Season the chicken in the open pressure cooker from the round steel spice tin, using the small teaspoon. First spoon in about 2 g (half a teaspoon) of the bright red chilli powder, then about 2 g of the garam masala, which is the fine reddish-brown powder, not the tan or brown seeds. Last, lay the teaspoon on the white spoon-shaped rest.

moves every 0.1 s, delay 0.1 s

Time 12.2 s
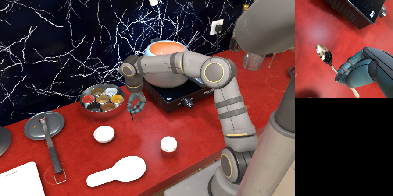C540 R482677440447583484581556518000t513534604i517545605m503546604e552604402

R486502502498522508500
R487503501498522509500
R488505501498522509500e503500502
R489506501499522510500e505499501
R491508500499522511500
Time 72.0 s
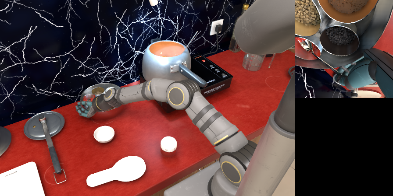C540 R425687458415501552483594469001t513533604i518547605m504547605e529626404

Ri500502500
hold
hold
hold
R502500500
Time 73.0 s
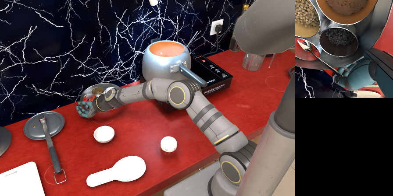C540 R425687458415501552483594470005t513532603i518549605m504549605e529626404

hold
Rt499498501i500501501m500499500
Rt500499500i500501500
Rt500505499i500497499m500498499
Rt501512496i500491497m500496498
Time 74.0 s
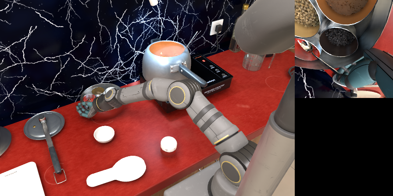C540 R425687458415501552483594470000t513535603i517546604m503546604e529626404

Rt500503499m500499500
Ri500498500
Rt500503499
Rt500502499
hold
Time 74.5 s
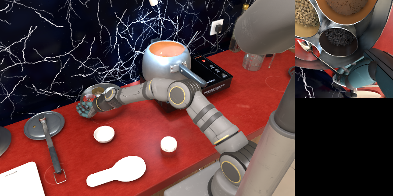C540 R425687458415501552483594469000t513535603i518547605m503546605e529626404

Rt501506498i500495498m500497499
Rt501510496i500493497m500496498
Rt501511496
Ri499493497
Rt501511496m501496498
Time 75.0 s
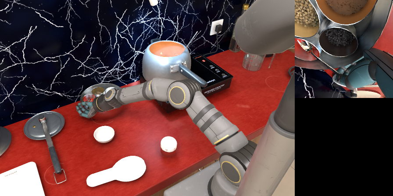C540 R425687458415501552483594469000t513535603i518546604m503545604e529626404

hold
hold
hold
Rt501509497i500494498
hold
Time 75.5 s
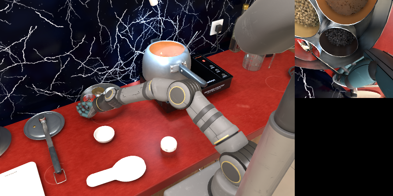C540 R425687458415501552483594470000t513535603i517546604m504545604e529626404

hold
hold
hold
hold
hold
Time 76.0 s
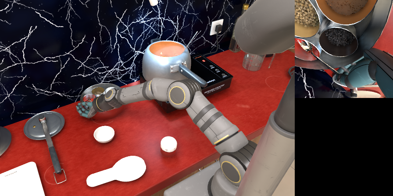C540 R425687458415501552483594470000t513535603i517546605m504545604e529626404

hold
hold
hold
hold
hold
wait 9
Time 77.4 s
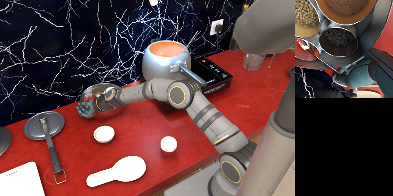C540 R425687458415501552483594470000t513535603i517546605m504545604e529626404

hold
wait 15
R499492503493502501500
R497484506486505503500
R496477509480507504500
R496476510478507505500t502511495i500493497
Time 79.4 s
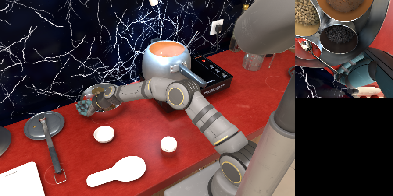C540 R425684459416505555480590462000t513535603i518546605m504545604e528625403

R496476509478506506500t502513494i500491496
R496478508479506507500t501509497i499494498m500497499
R496481507479505508500
R496483507479505509500
R497488506480504510500t501509496i500492497m500496498
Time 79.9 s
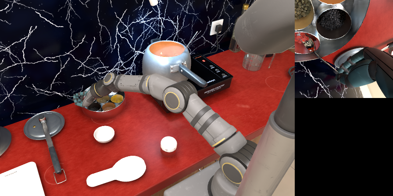C540 R423676463420515559468572439000t514536603i517547605m504545605e526627402

R498494505484504509500
R498503502494503503500
R497510499505501495500
R497514497513500489500
R498515497516500487500
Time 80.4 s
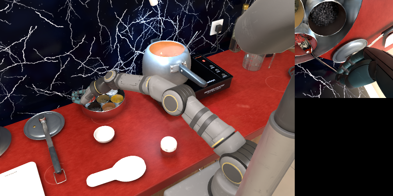C540 R422676464422518560462563432000t514535603i518545605m504545605e525631403

R499514499516500487500
R501513500516500488500
R501511500515500488500
R500508499514500490500
R498498499505500496500e492500490
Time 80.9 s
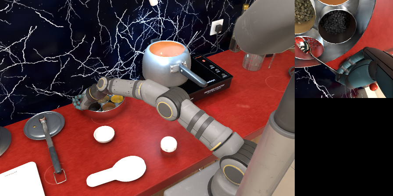C540 R421682463425518564476582449000t513535603i518545605m504545605e520631398

R497488501495501504500
R497481502487501510500
R499480504483500513500
R500482505482500515500
R500486506483500514500
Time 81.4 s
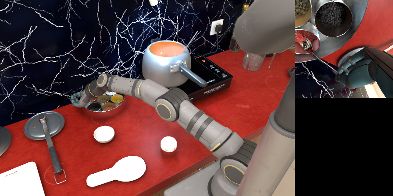C540 R420677464424519563470575441000t514535603i518545605m504545604e520631398

R500496503491500508500
R499507500501500499500
R499515498510499492500
R499517497515499488500
R501514500516500488500
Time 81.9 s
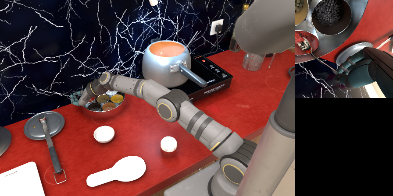C540 R420678464423519562467571438000t514535603i518545605m504545605e521635400

R502511501514500489500
R502506499511500491500
R501501497508500494500
R503493496500501501500
R505486496491500507500e507485501
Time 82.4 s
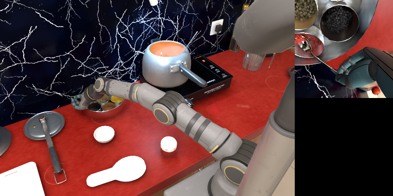C540 R420682464426518565478584451000t513535603i518545605m504545605e518634396

R507481498485500512500e513485508
R508481498483500514500
R508487499483500513500
R507493499487500511500
R504503499496500503500
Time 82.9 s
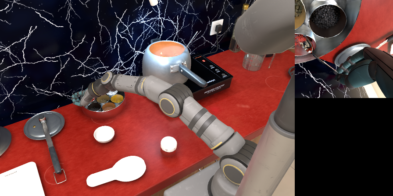C540 R422676463423518561465568436000t514535603i518545605m504545604e522628399

R501510498506500495500
R499514498513500490500
R499515498516500488500
R500513501516500488500
R501511502515500488500
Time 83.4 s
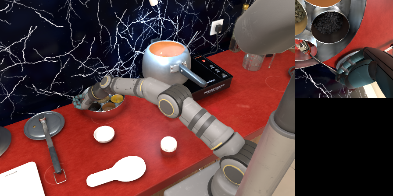C540 R422680462425518563471577443000t513535603i518545605m504545605e521627398

R500507500514499489500
R499505497514497489500
R498503494515495488500
R499503493516493488500
R500503492517492488500
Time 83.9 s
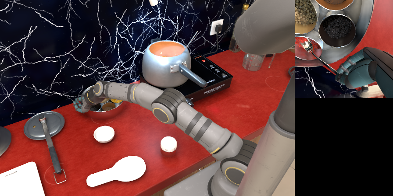C540 R422683461425517564487591460000t514535603i518545605m504545604e517628392

R501504492518492488500
R499505493519493488500
R498505494520495488500
R496504495520498488500e481512472
R495503496519499489500e481517469
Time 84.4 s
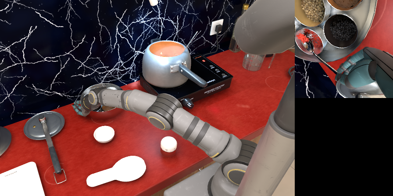C540 R421686458422514560506599485000t514535603i518546605m504544604e513628385

R495500497514500492500t500510496m500497499e485516476
hold
hold
R501499500
hold
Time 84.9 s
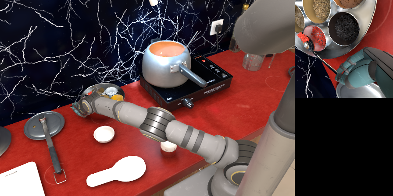C540 R420686457423512562515599500000t514535603i518546605m504544605e508632377

hold
hold
hold
hold
R500493500494501504500
R498488500488502508500
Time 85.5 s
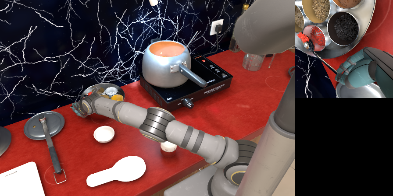C540 R420686457423512562515599500000t514535603i518546605m504544605e508632377

R498482501482502511500
R498481502480502512500
R499481503480502512500
R499481504480503513500
R500482506480503513500
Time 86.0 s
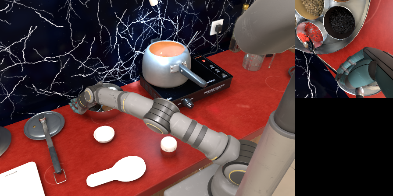C540 R419680457423515562502598478000t514535603i518546605m504544605e511629383

R501482507480503513500
R503483508480502513500
R504484508481502514500
R505486509481502514500
R505488510481502514500
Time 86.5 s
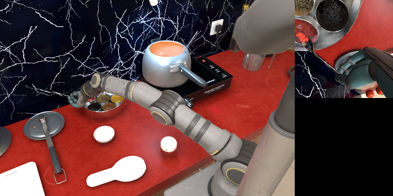C540 R419674459422518560483586452000t514535603i518546605m504544605e516628391

R505491512481502514500
R506495512481502514500
R505503512482502513500
R504512511485501511500
R502517507494500505500
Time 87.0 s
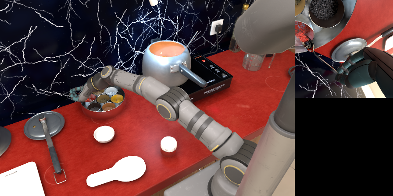C540 R421671464420518558466565432000t514535603i518546605m504544605e521632399

R499519502504500498500
R497518498512500492500
R496517497516500488500
R497515499518501488500
R498513501518502489500
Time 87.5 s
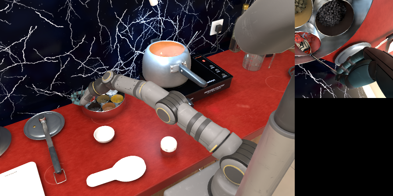C540 R420678465421518559467569435000t513535603i518545605m504545605e520637399

R498511501517501489500
R499507500514500489500
R501499498506499494500
R504490496496499501500e501489496
R507483495488499508500
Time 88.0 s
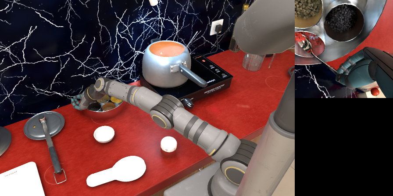C540 R419683465424517563479585451000t513535603i518545605m504545605e516637395

R509481496483500512500
R511481497482500514500
R511483498482500513500
R509492498486500510500
R507502498493500505500
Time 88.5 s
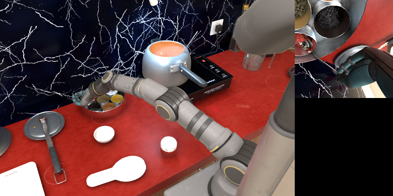C540 R422676463421518559468569435000t513535603i518545605m504545605e520629397

R503510497502500498500
R501513497511500493500
R499514497516502491500
R500514498519505492500m500495497
R501513499519508495500
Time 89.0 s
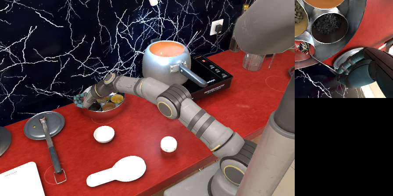C540 R424679462422518560468572438000t513535603i518545605m504545605e520627396

R502511500518507496500
R501506500512502493500
R499500499504495489500
R498492500495493493500
R497485501487495501500
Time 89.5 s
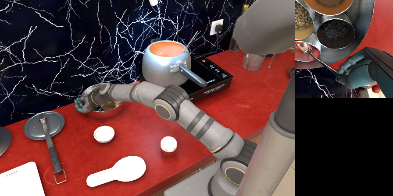C540 R424683462426511566473585455000t513535603i518545605m503545605e518625392

R498481504483497508500
R498481505481499512500
R499487506483499512500
R499496505487500510500
R499505503497500503500
